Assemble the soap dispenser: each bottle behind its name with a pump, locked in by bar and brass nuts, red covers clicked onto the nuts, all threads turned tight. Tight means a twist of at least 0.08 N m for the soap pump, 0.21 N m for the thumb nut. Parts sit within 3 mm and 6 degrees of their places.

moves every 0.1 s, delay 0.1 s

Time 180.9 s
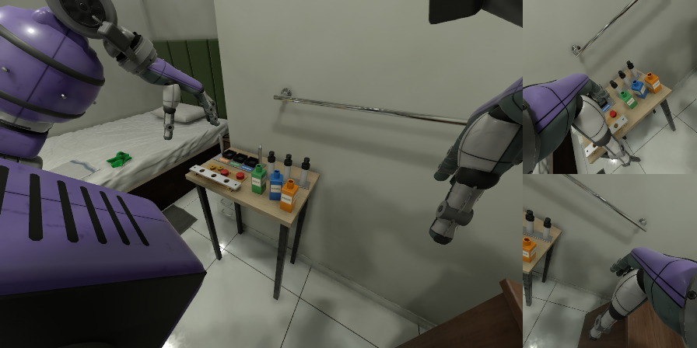C536 R552537285500600500568500573096t515488623i521606624m504606625r487607622e592497217 L461540347500600500432500427096t515512623i521394624m504394625r487393622e397542301 E543536

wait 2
B500502500
B501505501
B502508502
B502511502
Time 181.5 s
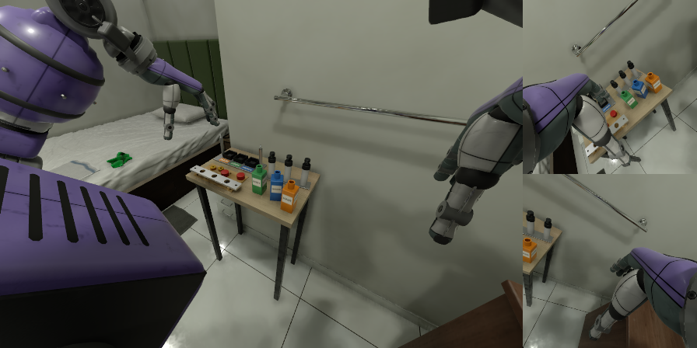C536 R552537285500600500568500573096t515488623i521606624m504606625r487607622e592497217 L461540347500600500432500427096t515512623i521394624m504394625r487393622e398542301 E543536

B502513503
B502516503
B503518504
B503521504
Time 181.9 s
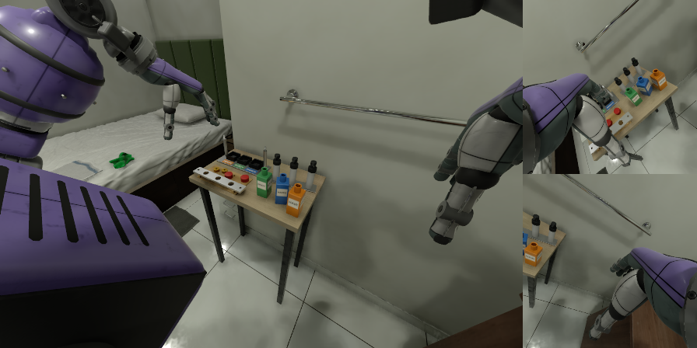C536 R552537285500600500568500573096t515488623i521606624m504606625r487607622e592497218 L461540347500600500432500427096t515512623i521394624m504394625r487393622e397542302 E543536

B504523505
B504525505
B505527505
B505529506
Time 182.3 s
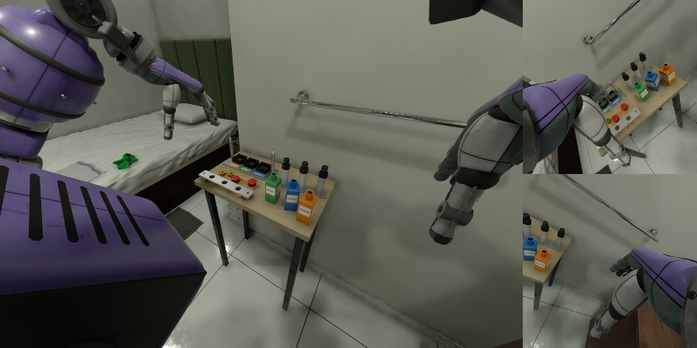C536 R552537285500600500568500573096t515488623i521606624m504606625r487607622e593497216 L461540347500600500432500427096t515512623i521394624m504394625r487393622e398542301 E543536

B505531506
B505532507
B505535507
B506536507
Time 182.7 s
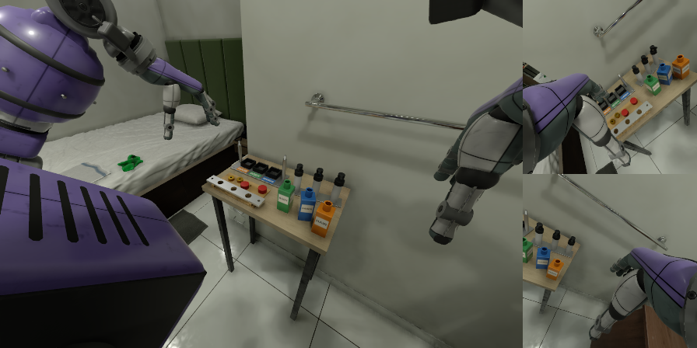C536 R552537285500600500568500573096t515488623i521606624m504606625r487607622e593497216 L461540347500600500432500427096t515512623i521394624m504394625r487393622e399542300 E543536

B506537507
B506538508
B506540508
B507541508
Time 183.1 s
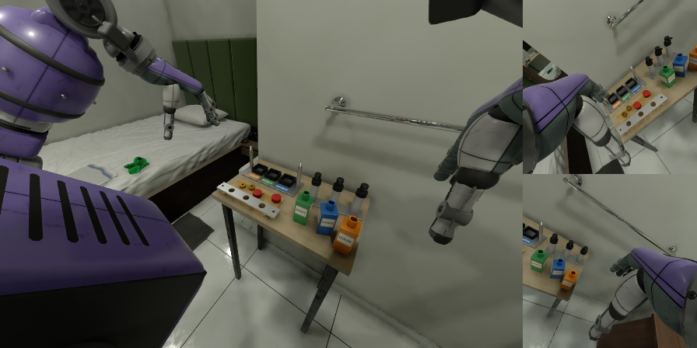C536 R552537285500600500568500573096t515488623i521606624m504606625r487607622e593497216 L461540347500600500432500427096t515512623i521394624m504394625r487393622e399542300 E543536

B507542509
B507542509
B506542509
B507543508
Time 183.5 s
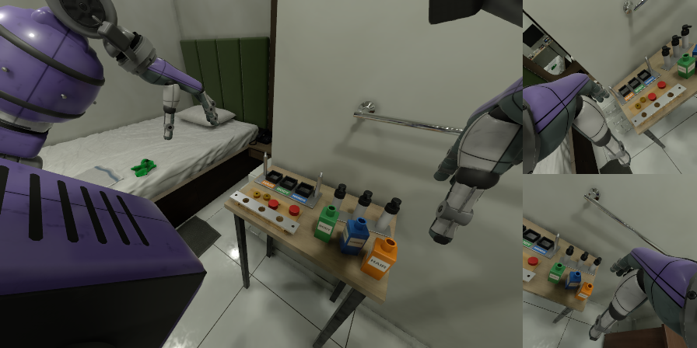C536 R552537285500600500568500573096t515488623i521606624m504606625r487607622e593497215 L461540347500600500432500427096t515512623i521394624m504394625r487393622e399542300 E543536

B507543509
B507543509
B506543509
B506542508
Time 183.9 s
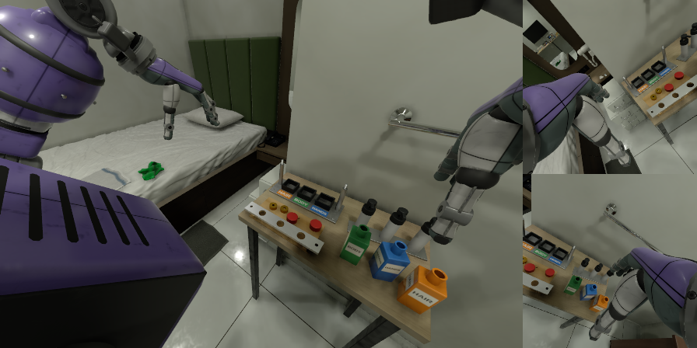C536 R552537285500600500568500573096t515488623i521606624m504606625r487607622e593497215 L461540347500600500432500427096t515512623i521394624m504394625r487393622e399542300 E543536

B507542508
B507541508
B507540508
B506538508
